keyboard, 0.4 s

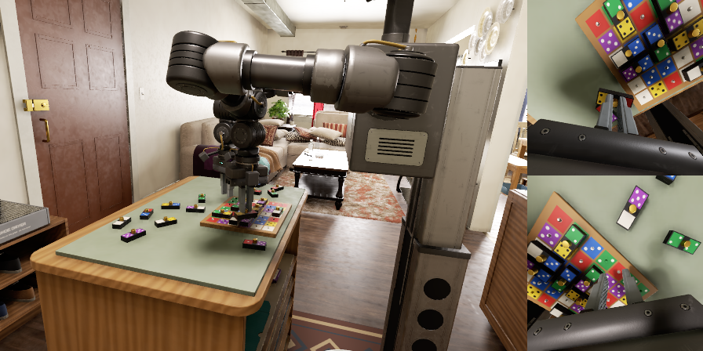R -111 335 1032, 1 100 0, -67 1 74, 25. L -37 314 833, 0 100 0, 89 0 46, 9. Base. Camera 413, 1 25 97, 100 -5 0

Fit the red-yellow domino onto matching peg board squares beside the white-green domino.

R> a79 f6 s22 q36 L> d66 f6 w60 q36 x9
